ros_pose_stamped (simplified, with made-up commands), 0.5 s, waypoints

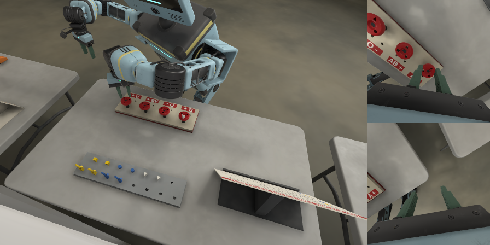R 400 -390 183, 0 -1 -100, 16 -99 1, 59. L 423 3 155, 1 1 -100, 87 -49 1, 30. Base. Camera 697 654 788, -46 -41 -79, -72 70 6
right_pose: {position: {x: 0.4003, y: -0.3902, z: 0.1833}, orientation: {x: 0.997, y: 0.080, z: -0.001, w: 0.003}}
right_gripper: {position: 0.0595}
left_pose: {position: {x: 0.4227, y: 0.0031, z: 0.1553}, orientation: {x: -0.864, y: -0.503, z: -0.007, w: 0.001}}
left_gripper: {position: 0.0302}
base: {forward: 0.0000, left: 0.0000, turn_left: 0.000}

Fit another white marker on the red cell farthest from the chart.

right_pose: {position: {x: 0.4002, y: -0.3897, z: 0.1834}, orientation: {x: 0.997, y: 0.080, z: -0.001, w: 0.003}}
left_pose: {position: {x: 0.4930, y: 0.1639, z: 0.1192}, orientation: {x: -0.864, y: -0.503, z: -0.007, w: 0.001}}
